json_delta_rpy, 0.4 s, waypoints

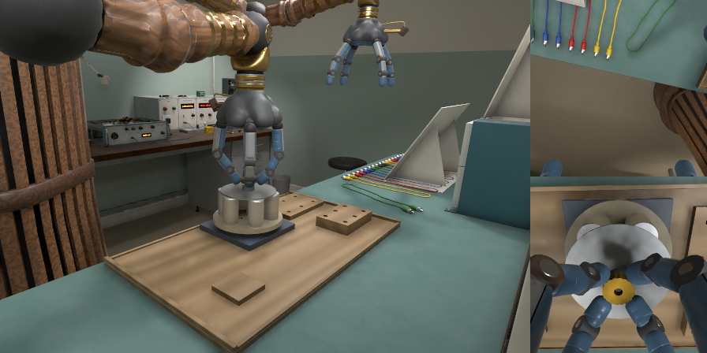R 473 -120 132, 0 0 -100, 99 13 0, 30, tips 0 -25 179, 25 -2 178, 0 25 179, -25 0 178. L 777 326 338, 0 0 -100, 37 -93 0, 195, tips 0 110 179, 110 0 179, 0 -110 179, -110 0 179. Camera 548 -838 330, -5 96 -26, 100 6 3

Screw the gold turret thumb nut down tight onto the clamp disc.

{"right": {"position": {"x": 0.1, "y": -0.1, "z": -0.3}, "rotation": {"roll": 0.0, "pitch": 0.0, "yaw": -0.2}, "grip": 0.31, "thumb": {"thumb_x": 0.0, "thumb_y": -16.9, "thumb_z": -0.6}, "index": {"index_x": 17.5, "index_y": 1.8, "index_z": 0.0}, "middle": {"middle_x": 0.6, "middle_y": 17.5, "middle_z": -0.7}, "ring": {"ring_x": -18.5, "ring_y": -0.7, "ring_z": 0.4}}, "left": {"position": {"x": 0.1, "y": 0.1, "z": 0.0}}}
